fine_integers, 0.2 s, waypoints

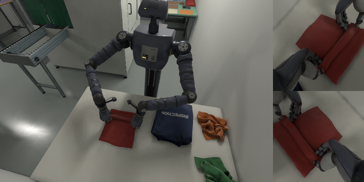R 530 -169 856, -43 -6 -90, 79 46 -41, 22, tips 15 28 124, 21 65 126, 3 66 125, -13 66 123, -29 70 110. L 501 36 856, -43 -6 -90, -88 22 41, 20, tips 15 -30 124, 22 -65 127, 5 -66 126, -13 -67 123, -29 -70 111. Base. Camera 955 220 1767, -61 -24 -75, -36 93 -1
53021,-16897,85584,-14208,-23675,4032,2242,1494,2807,12403,2119,6485,12604,306,6613,12535,-1333,6569,12281,-2900,7026,11046,50123,3578,85558,17227,-21272,-3271,2033,1525,-3017,12440,2197,-6461,12654,508,-6639,12564,-1321,-6724,12268,-2893,-7034,11059,0,0,0

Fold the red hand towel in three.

53034,-16851,85599,-14202,-23677,4026,4065,1469,1853,12474,2049,7493,12501,406,7513,12535,-1233,7369,12181,-2800,7726,10946,50105,3488,85594,17252,-21322,-3202,4040,1525,-1817,12440,2056,-7430,12597,435,-7454,12560,-1221,-7524,12168,-2793,-7734,10959,-3,0,-13
